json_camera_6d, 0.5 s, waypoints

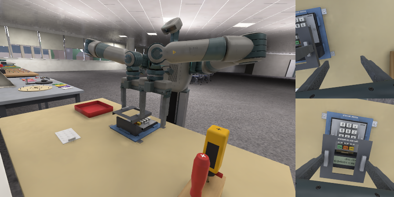R -81 60 724, -5 96 28, 77 21 -60, 125. L 18 85 571, -6 96 27, 76 22 -61, 100. Base. Camera 376, 5 -96 -27
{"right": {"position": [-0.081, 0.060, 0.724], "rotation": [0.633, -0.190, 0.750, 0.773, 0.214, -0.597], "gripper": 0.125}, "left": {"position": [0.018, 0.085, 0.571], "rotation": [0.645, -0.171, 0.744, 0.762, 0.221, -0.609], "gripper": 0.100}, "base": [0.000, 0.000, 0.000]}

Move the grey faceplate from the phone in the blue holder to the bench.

{"right": {"position": [-0.165, 0.091, 0.628], "rotation": [0.633, -0.180, 0.752, 0.772, 0.214, -0.598], "gripper": 0.115}, "left": {"position": [0.120, 0.058, 0.488], "rotation": [0.662, -0.169, 0.730, 0.747, 0.225, -0.626], "gripper": 0.077}, "base": [0.000, 0.000, 0.000]}
